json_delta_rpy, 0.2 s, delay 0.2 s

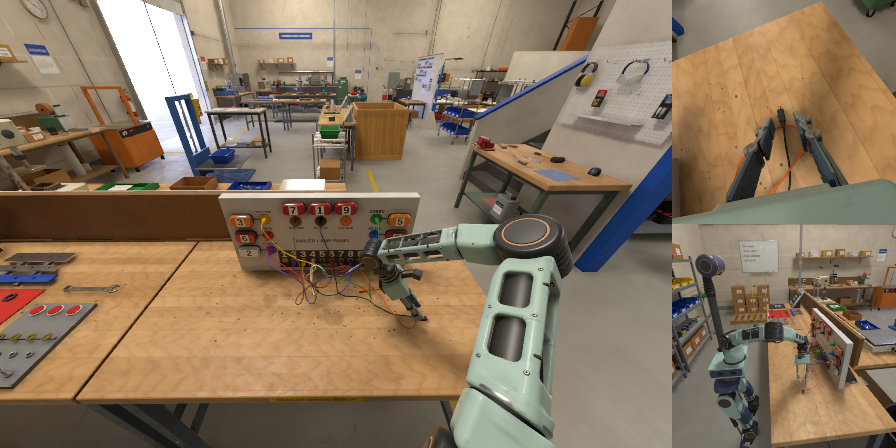R 476 -137 65, -8 -58 -81, -99 12 2, 35. Base. Head 0 34. Camera 9 135 728, 83 0 -56, 0 -100 0

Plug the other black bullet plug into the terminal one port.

{"arm": {"position": {"x": 1.0, "y": -3.3, "z": -6.0}}}
